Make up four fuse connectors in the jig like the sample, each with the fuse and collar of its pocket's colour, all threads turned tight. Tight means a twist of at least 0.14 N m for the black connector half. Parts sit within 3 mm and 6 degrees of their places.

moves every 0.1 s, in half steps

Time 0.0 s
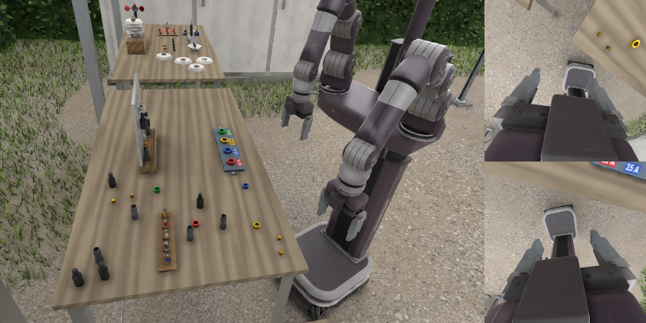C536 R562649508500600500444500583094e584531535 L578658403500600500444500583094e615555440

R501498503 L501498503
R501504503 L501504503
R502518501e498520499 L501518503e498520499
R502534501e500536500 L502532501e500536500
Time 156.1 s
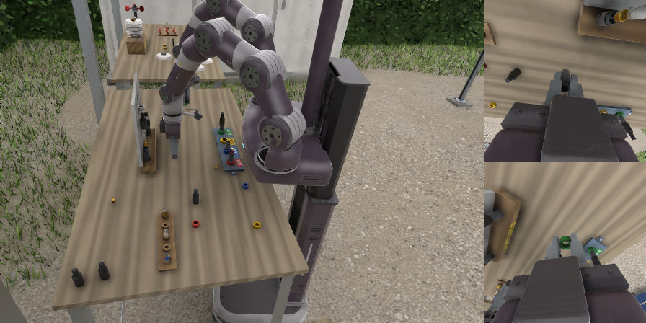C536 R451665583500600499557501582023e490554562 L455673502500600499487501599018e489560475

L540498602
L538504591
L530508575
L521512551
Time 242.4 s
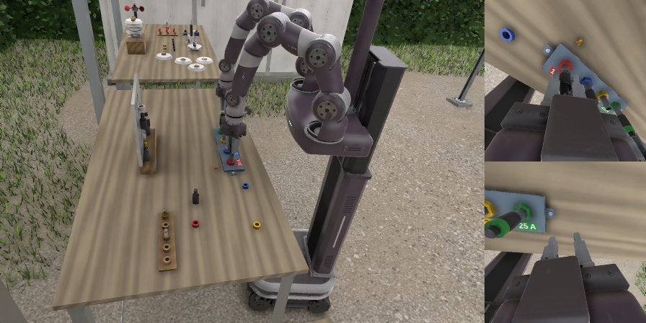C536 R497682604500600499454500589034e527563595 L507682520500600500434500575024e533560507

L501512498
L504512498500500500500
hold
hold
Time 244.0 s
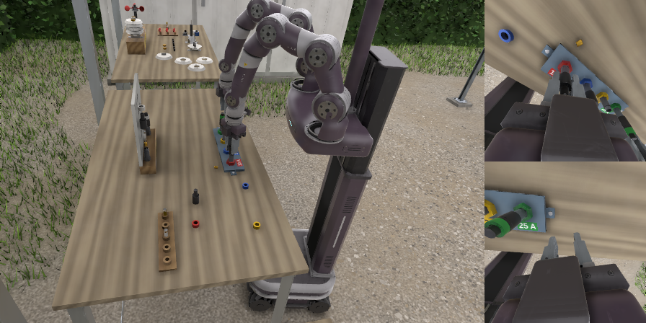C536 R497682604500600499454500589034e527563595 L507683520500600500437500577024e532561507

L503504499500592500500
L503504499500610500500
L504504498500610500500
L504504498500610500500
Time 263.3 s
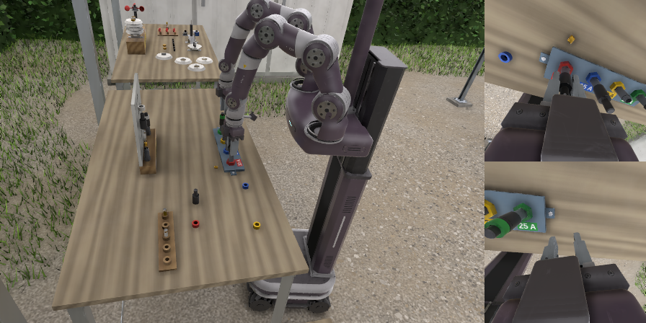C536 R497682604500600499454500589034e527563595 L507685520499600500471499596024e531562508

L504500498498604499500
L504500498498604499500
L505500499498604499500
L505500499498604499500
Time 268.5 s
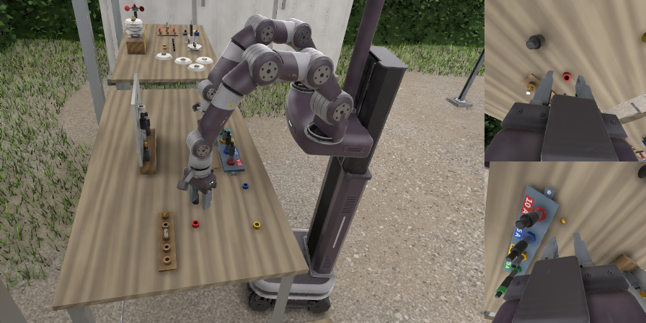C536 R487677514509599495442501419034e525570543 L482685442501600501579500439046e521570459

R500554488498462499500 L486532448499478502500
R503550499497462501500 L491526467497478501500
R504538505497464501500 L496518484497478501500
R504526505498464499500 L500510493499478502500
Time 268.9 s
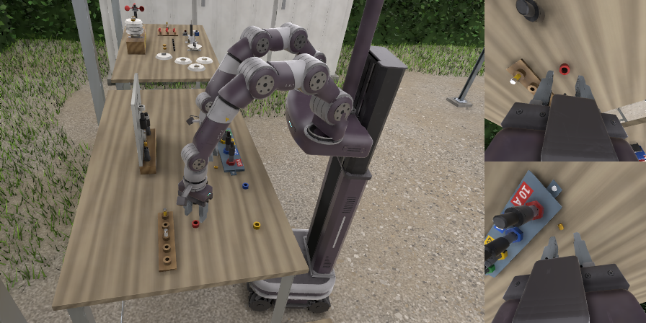C536 R487687513511599497467500406034e522579540 L480690435500600501588500453046e519577453

R502516504499464497500 L501504498499486502500
R502508501498466499500
R502502501498478499500
R502500504
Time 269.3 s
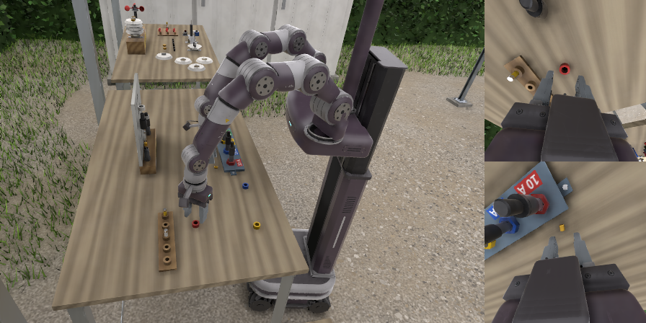C536 R487689513513599498487500401034e521582540 L480691435500600501590500456046e519578453

hold
hold
R502498501
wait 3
R502498504 L502498504
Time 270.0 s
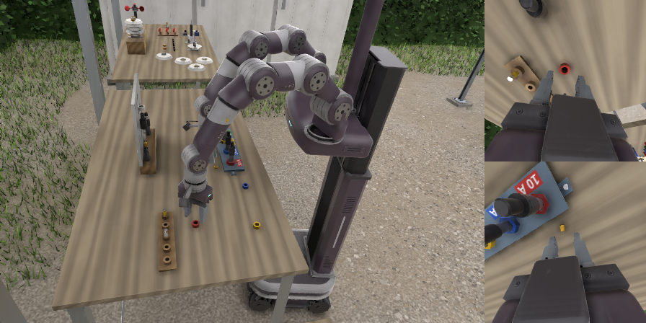C536 R487689513513599498486500401034e521582540 L480691435500600500590500456046e519578453

R503498506 L501498505
hold
hold
hold
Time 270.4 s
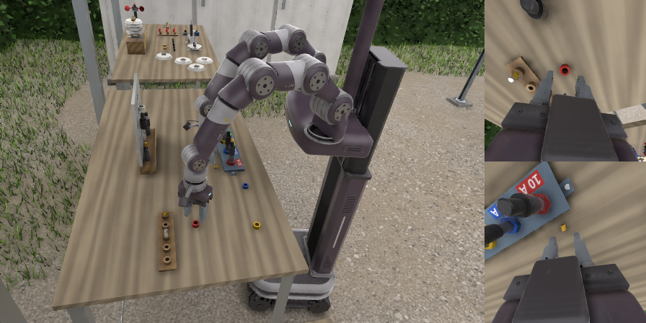C536 R487689514513599498486500401034e521582540 L480691436500600500590500456046e519578453

R507502504 L503514506
R512510507499502502500 L503532511
R510522506499506502500 L502542508
R509534505500508500500 L502542504
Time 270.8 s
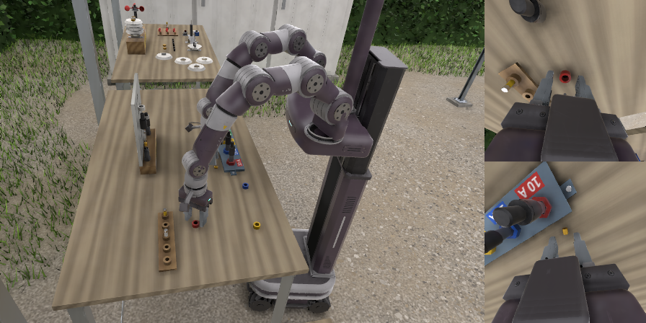C536 R489693515512599498484500401034e521583540 L480698437500600501590500456046e517582453

R505540503500508500500 L503528502
R503538502500508500500 L502510501500500500460
R502522501 L502498501500500500460
L501496503500500500460
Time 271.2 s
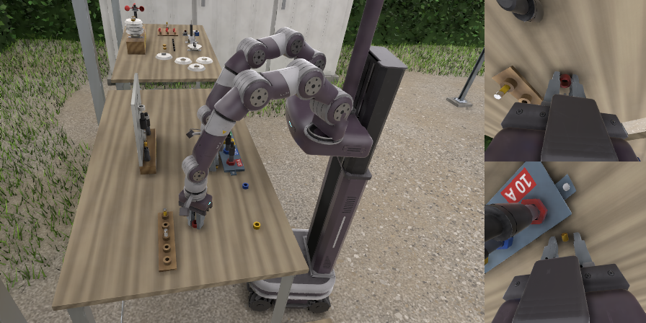C536 R489700515512599497479500402034e520589539 L480701437500600501590500456022e516585453

R502500501
hold
L503498502
R502498501500500500466
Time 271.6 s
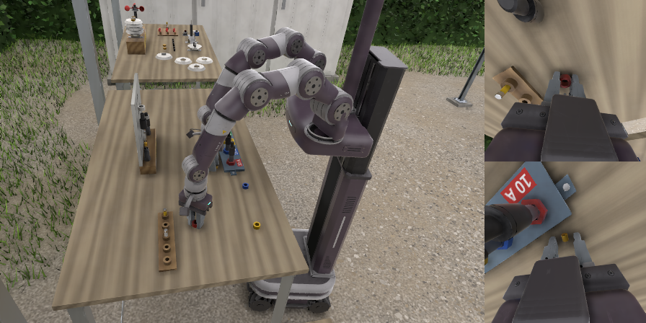C536 R489700515512599497479500402031e520589539 L480701437500600501590500456022e516585453

hold
hold
hold
L502494501
L503478502
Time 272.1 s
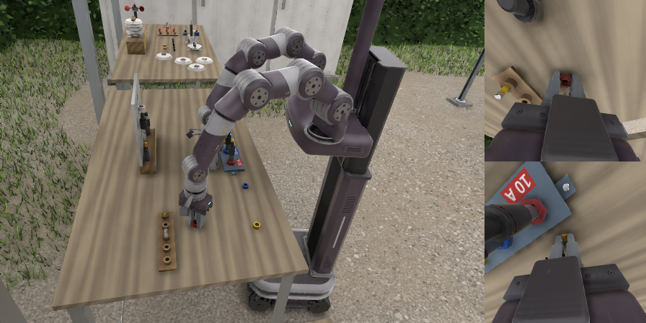C536 R489700515512599498479500402011e520589539 L480701437500600501590500456022e516585453

L504458505499498502500
R502494504 L507436511500488500500
R502486504 L511418520500480500500
R501478503 L517404531500474500500
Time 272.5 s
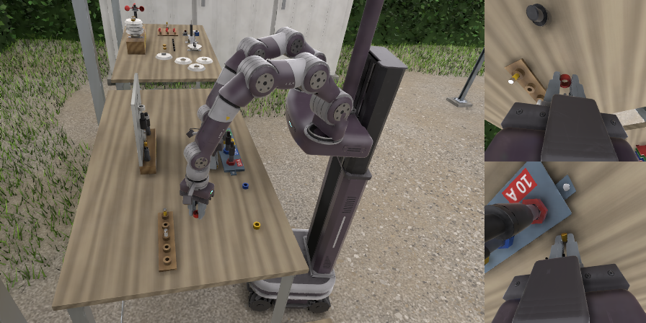C536 R489698515512599497479500402011e520588539 L481688439499600500593501463022e520574455

R499472502501502503500 L523400541501474498500
R494468503504504514500 L524410542501474498500
R485468505507506527500 L523428536501472498500
R478470506508508535500 L518448529501472498500
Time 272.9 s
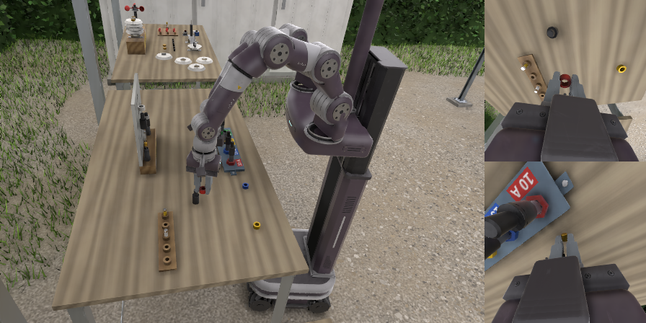C536 R487692515502600500477500403011e523581539 L485670446499600500598501483022e528558462

R472474505510510536500 L513466521501474498500
R466482506511508534500 L506484513501474498500
R461490508511508534500 L503494506500474500500
R458498508511508534500 L501498503500484500500
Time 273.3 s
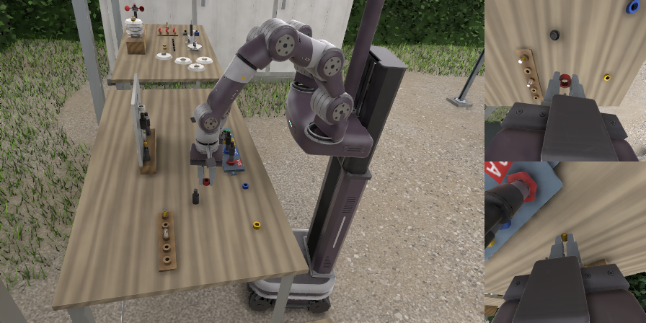C536 R480689516477597507470500405011e528578537 L487666449500600500600500502022e530555464

R460504509512508535500 L502498504
R464510510511510537500
R468514507511510537500
R474514508514508536500
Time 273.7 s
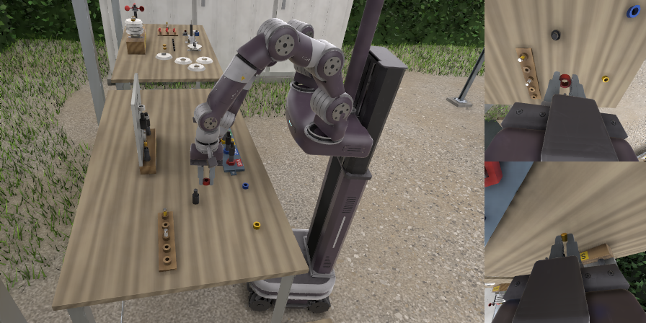C536 R472691518455588518464500407011e531586535 L487666449500600500600500504022e530555465

R482514508515508534500
R489510507515508534500
R493504508515508534500
R496498507515508534500
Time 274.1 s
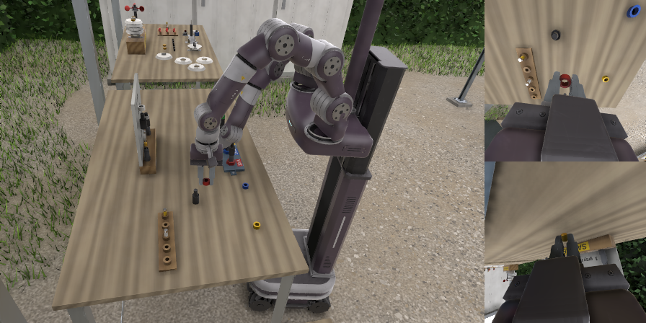C536 R469693519437572529458500409011e536597531 L487666449500600500600500504022e530555465

R499496506514508531500
R500504504509506521500
R501514503
R501514503
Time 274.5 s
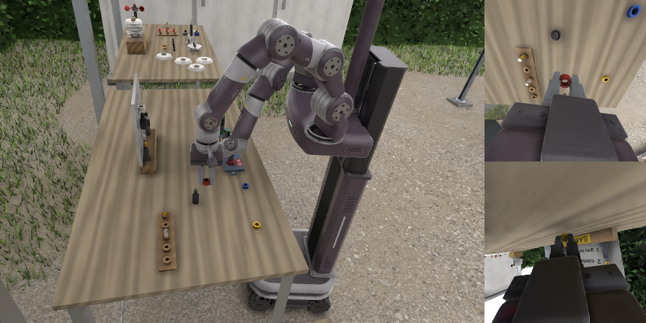C536 R468694519428559537454499411011e538605529 L487666449500600500600500504022e530555465

R502510504
R502506504
hold
hold
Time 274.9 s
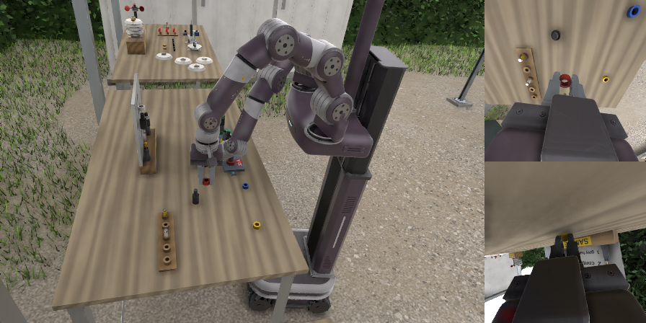C536 R468696519428559537454499411011e538607529 L487666449500600500600500504022e530555465

R502498501
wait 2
R502498501502500501524
R502498501500500500500
R503498502493504489500
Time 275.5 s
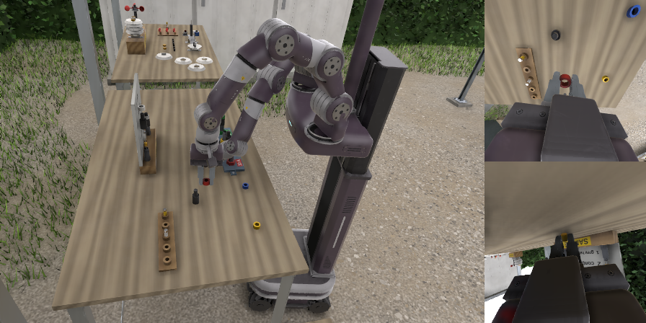C536 R468696519431562536453499412011e537606529 L487666449500600500600500504022e530555465

R508494502486508476500
R508490502483510469500
R507486500481512468500
R506484501481512468500
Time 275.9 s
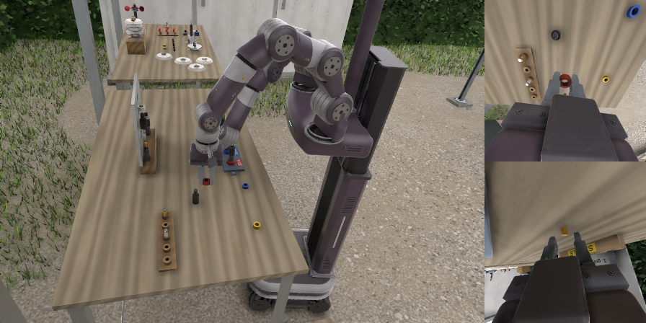C536 R469694519447578533447499415035e534598530 L487666449500600500600500504022e530555465

R506480501481512468500
R504480500480512470500
R502480501479512469500
R501482503478512471500
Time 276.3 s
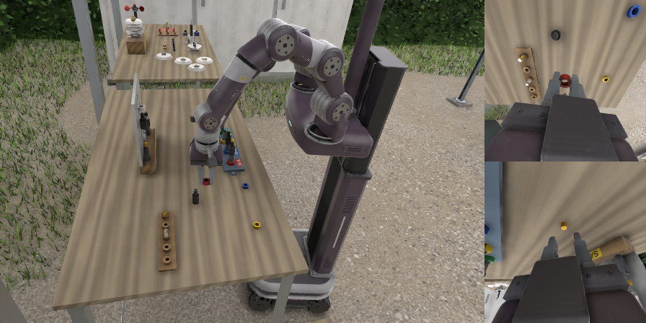C536 R470691519469592523440500420035e528589534 L487666449500600500600500504022e530555465

R501486503478512471500
R502490501478512471500
R503494499477512473500
R505498499477512473500
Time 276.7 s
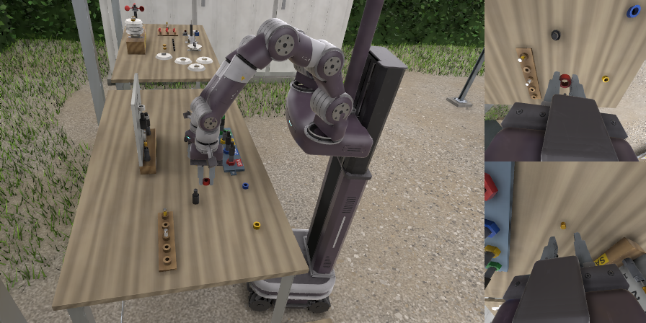C536 R470689519490599509433500426035e521586540 L487666449500600500600500504022e530555465

R508500498477510475500
R505500499484506484500
hold
hold
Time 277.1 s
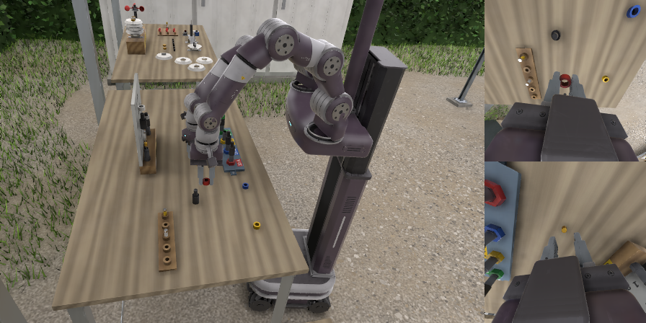C536 R470689518500600500430500428035e518588543 L487666449500600500600500504022e530555465

hold
R507502495
R512510491
R514522492
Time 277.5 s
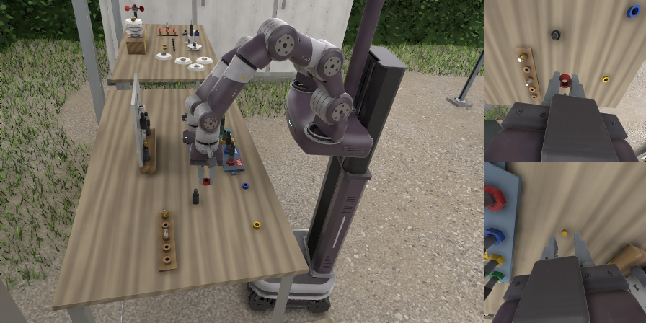C536 R472691517500600501431500428035e518588542 L487666449500600500600500504022e530555465

R509530496
R504534500
R502534501
R503522502
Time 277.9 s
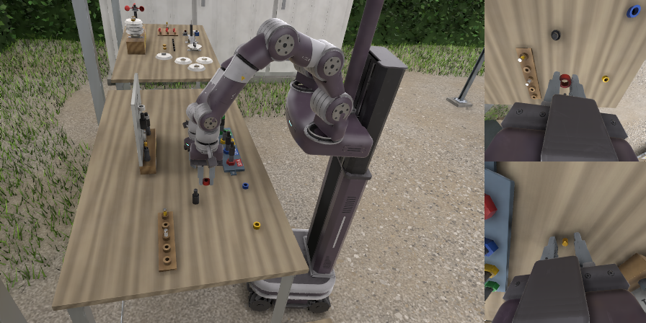C536 R472699516500600501431501428035e517594541 L487666449500600500600500504022e530555465

R503506502499500502466 L502498504500498500500
L508498518500488500500
L513498538500478500500
R501498503 L520498562500474500500
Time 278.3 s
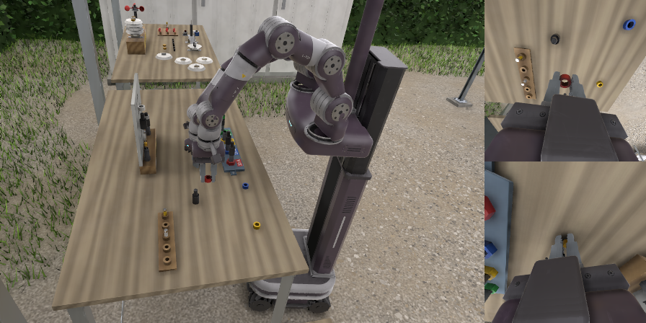C536 R473699516499600500431500428011e517594541 L489666455500600500599500516022e531554467

R501496503 L524498578500474500500
R501480503 L528498592500474500500
R502460504500502500500 L532498601502474501500
R504440516500512500500 L533498607502474501500
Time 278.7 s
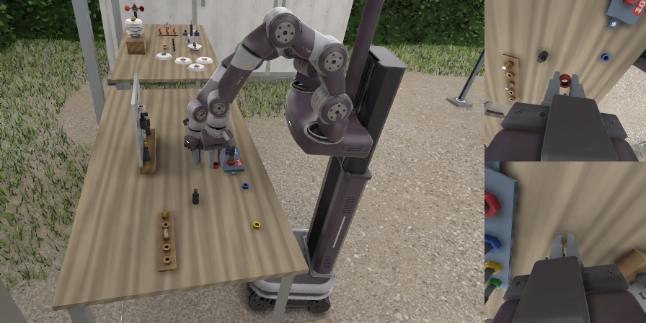C536 R472694517499600500429500429011e518591541 L494666474499600499594501535022e534551477

R508428535500522500500 L533498607503474499500
R512428560501526498500 L531498606503474499500
R515436582501526498500 L531498606503474499500
R518448596501528498500 L533500607503474499500
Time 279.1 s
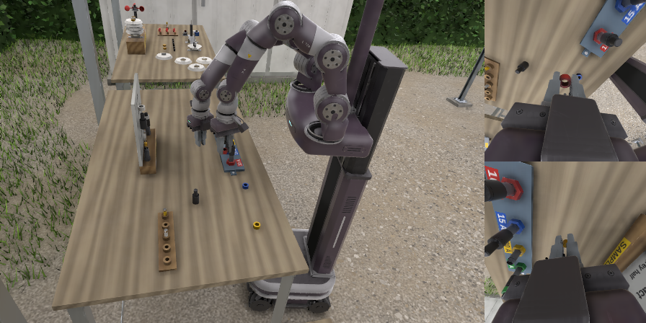C536 R474680530499600500417499444011e521576549 L501666496500600499585501552022e537549489

R520458602501528498500 L531500606503474499500
R521462604501526498500 L530502596503472499500
R520464606501526498500 L526504582503472499500
R520468606501528498500 L520508562503474499500
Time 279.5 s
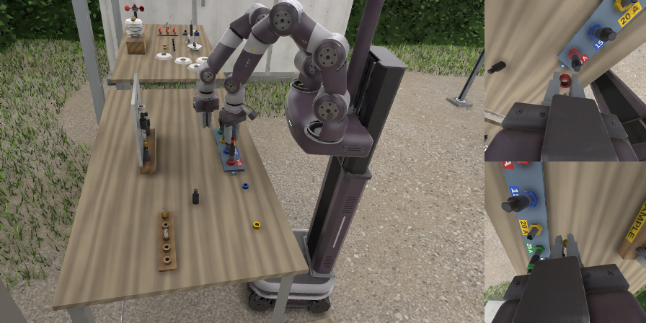C536 R478672553499600499408499461011e524565562 L506667515500600500573500569022e539549500

R519470603503528499500 L513508545502474501500
R519474592503526499500 L508508526502474501500
R516480576503526499500 L505506512500476500500
R512490555501528498500 L502504504501484498500
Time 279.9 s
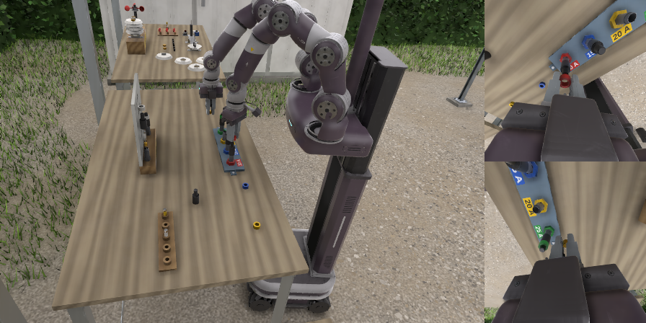C536 R481667571500600500402500480011e528559573 L507668520500600500559500581022e539551504

R508500535501528498500
R503504518503526499500 L501500498
R503502506502524501500
R502500501500516500500
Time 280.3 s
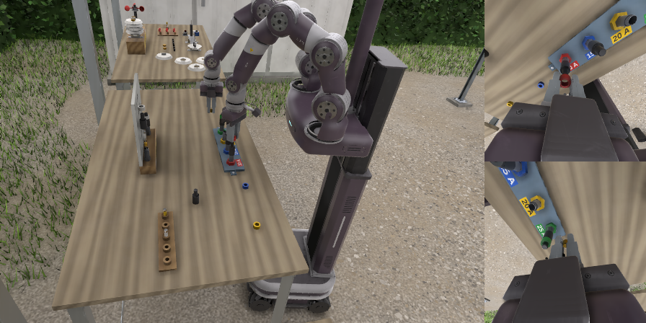C536 R482668575500600500400500500011e528559576 L507669520500600500558500581022e539551504

R503498499500506500500
hold
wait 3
R502498497 L504500498
hold
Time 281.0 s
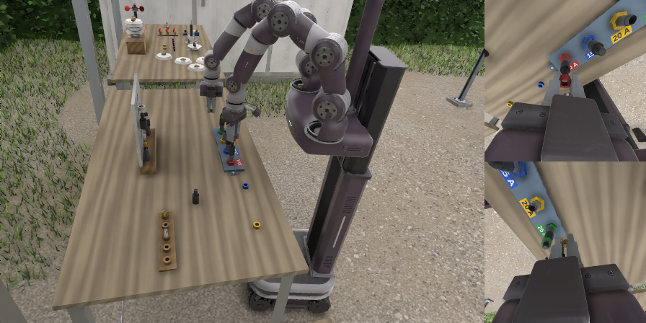C536 R482668575500600501400500500011e528559575 L507669520500600500558500581022e539551504

hold
hold
hold
L501498498
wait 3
L502504501
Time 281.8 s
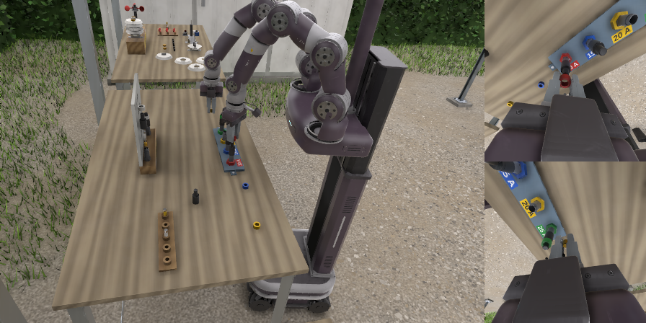C536 R482668574500600501400500500011e528559575 L507669520500600500558500581022e539551504

L501510503
L499516502
L500520500
L503522499
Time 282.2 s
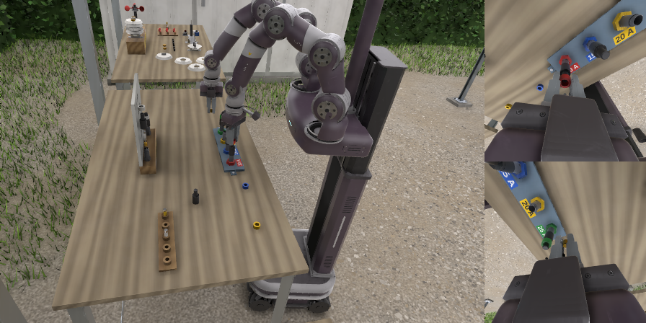C536 R482668574500600501400500500011e528559575 L507673520501600500558500581022e537553505

L503522499
L503522499
L501520498
L501510498
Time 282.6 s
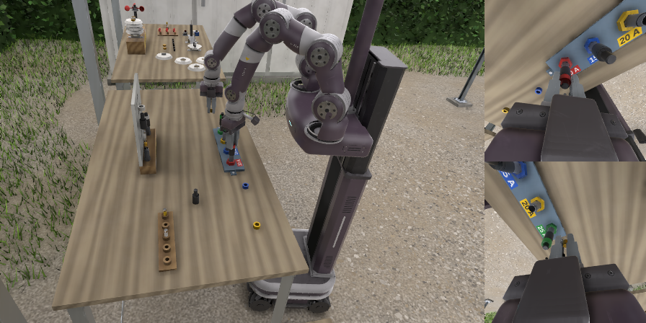C536 R482668574500600501400500500011e528559575 L507678520501600500558500581022e534557506

L503502499
hold
hold
R513504489500508500500 L503502499500500500517
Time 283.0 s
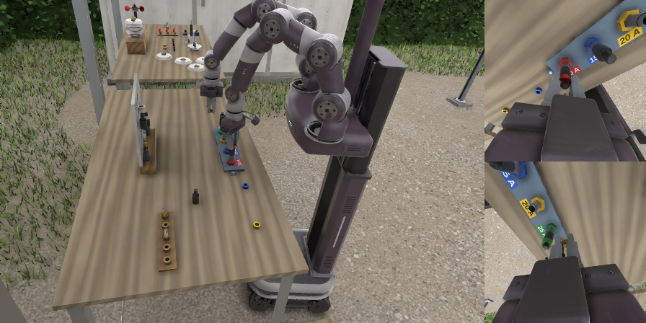C536 R482668574500600501400500501011e528559575 L507678520500600500558500581023e534557507

R525510477500518500500
R539518465499522502500e517504482 Le496502502
R550524457499522502500 L501494498
R554528455500520500500 L503478499
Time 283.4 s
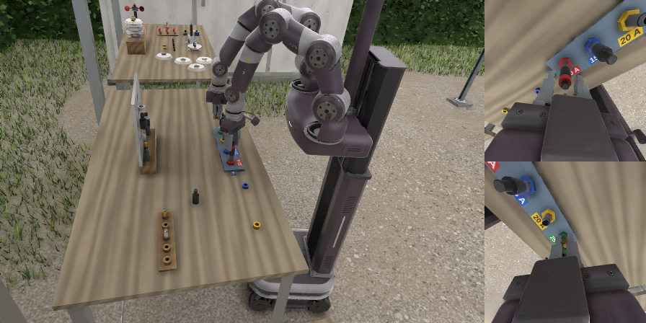C536 R490673567499600501401499517011e531559572 L507677520500600500558500581039e534557507

R550530457498520499500 L503458499
R537528468498522499500 L502438497
R525524480500522500500 L503424488499500502493
R514516487500520500500 L507434456
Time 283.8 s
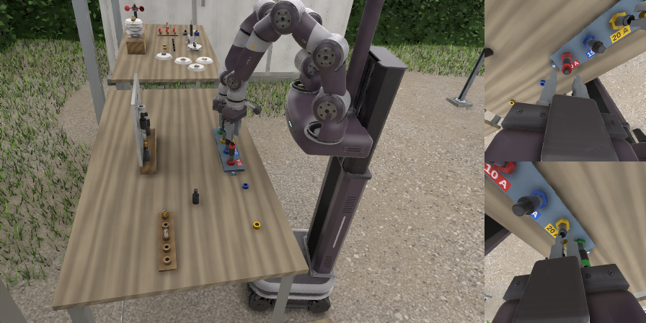C536 R497679560500600500405500532011e532561567 L507664518499600500558501581032e541549503

R508508493500520500500 L514456420
R504504498 L517484399
R501502498500504500500 L517506390
L517520390
